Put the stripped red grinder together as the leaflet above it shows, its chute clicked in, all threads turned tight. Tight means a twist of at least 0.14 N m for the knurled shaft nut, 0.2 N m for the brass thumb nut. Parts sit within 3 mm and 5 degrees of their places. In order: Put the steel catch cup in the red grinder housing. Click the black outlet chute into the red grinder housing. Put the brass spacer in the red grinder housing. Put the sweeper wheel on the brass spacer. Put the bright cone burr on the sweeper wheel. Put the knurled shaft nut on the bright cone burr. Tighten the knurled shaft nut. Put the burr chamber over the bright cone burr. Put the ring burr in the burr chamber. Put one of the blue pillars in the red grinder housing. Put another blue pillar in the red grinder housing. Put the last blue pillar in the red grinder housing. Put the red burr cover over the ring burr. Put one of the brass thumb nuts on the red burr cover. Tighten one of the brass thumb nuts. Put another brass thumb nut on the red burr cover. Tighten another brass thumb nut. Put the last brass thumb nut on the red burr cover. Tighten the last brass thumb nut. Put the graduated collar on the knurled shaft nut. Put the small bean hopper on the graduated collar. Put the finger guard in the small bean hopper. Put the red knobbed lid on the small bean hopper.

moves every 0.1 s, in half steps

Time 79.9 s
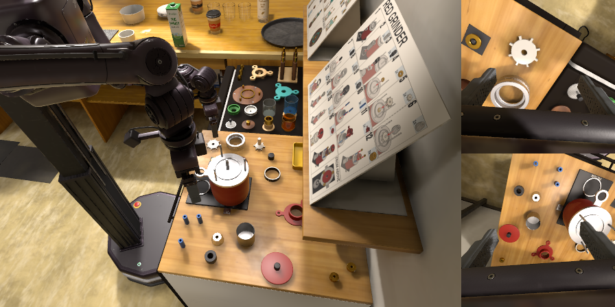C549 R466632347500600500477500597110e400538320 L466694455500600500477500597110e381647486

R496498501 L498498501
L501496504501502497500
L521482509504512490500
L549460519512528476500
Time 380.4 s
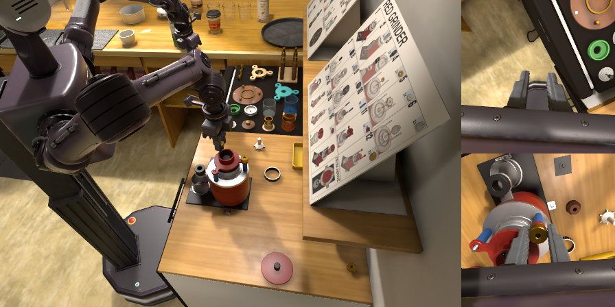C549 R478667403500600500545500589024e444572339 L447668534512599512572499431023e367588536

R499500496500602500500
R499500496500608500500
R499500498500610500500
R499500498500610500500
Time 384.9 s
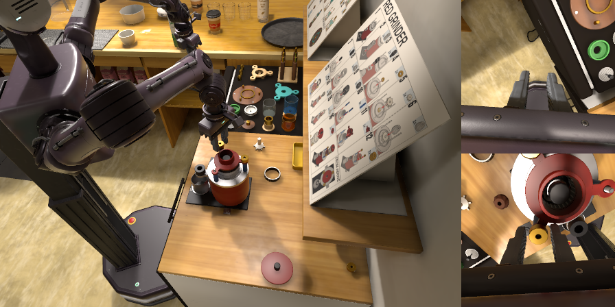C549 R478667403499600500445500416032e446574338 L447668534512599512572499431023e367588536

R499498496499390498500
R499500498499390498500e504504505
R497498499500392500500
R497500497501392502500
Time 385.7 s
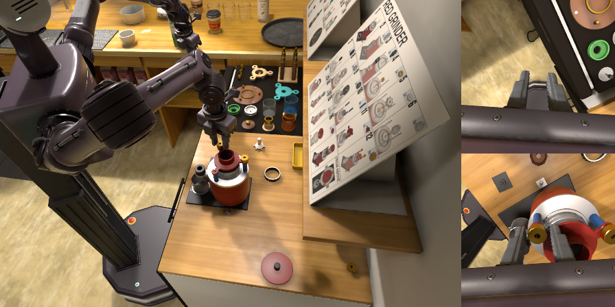C549 R478667403500600500588500453032e446574338 L447668534512599512572499431023e367588536

R497498499500392500500
R499498498502392499500e505504502
R499500496500390500500
R499500496500392500500e505506502
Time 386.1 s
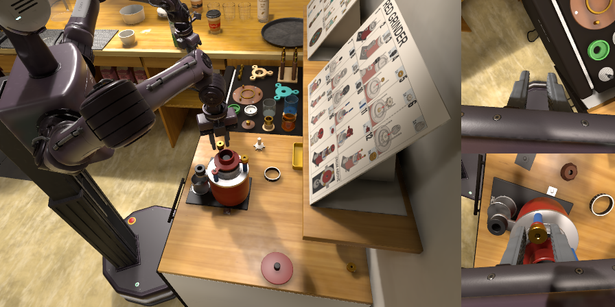C549 R478667403500600500594500533032e446574338 L447668534512599512572499431023e367588536

R497498499500392500500
R499500496500390500468
R499498498502390499500
R497498497500400500500
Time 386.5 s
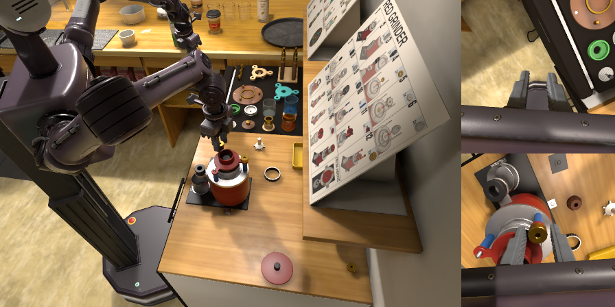C549 R478667403500600500540500591032e445572339 L447668534512599512572499431023e367588536

R497498497500438500500
R497500499500478500500
hold
hold
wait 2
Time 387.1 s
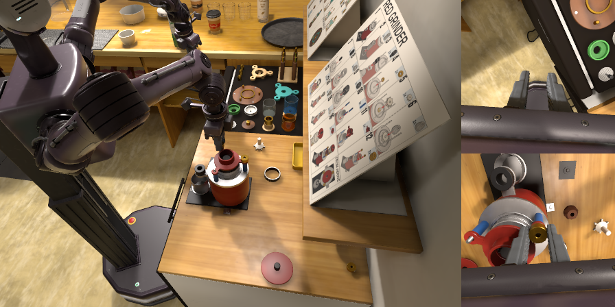C549 R478667403500600500523500597023e444571340 L448668534512599512572499431023e367588536

R497500497500546500500
R497500497500592500500
R497500497500608500500
R497500497500608500500
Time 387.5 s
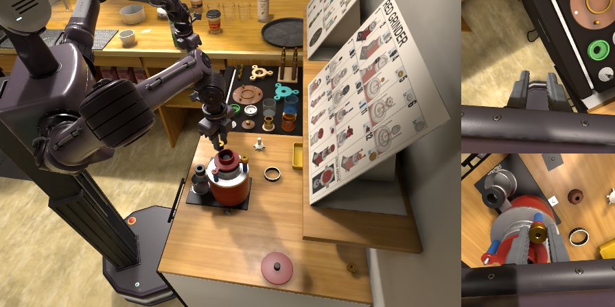C549 R478667403500600500570500571023e446574338 L448668534512599512572499431023e367588536

R497500499500608500500
R497500499500610500500
R499500498500610500500e513516499
R499500498500608500500
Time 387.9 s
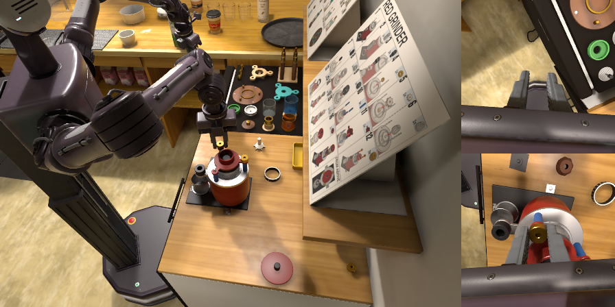C549 R478667403500600500600500497023e448578336 L447668534512599512572499431023e367588536

R499500498500608500500
R499500498500610500500e501500504
R499500498500610500500e498492505
R499500498500608500500
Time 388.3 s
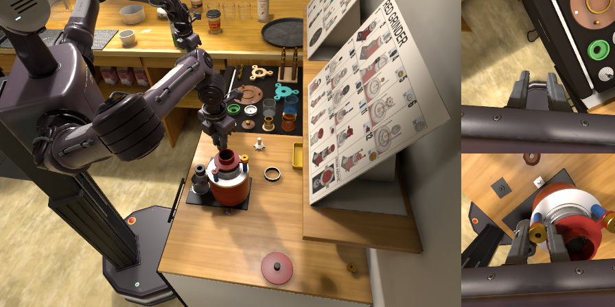C549 R477667403500600500565500424023e449579336 L447668534512599512572499431023e367587536

R499500498500608500500e501500504
R501500497500610500500e499496507
R501500497500610500500
R501500497500610500500e501498504
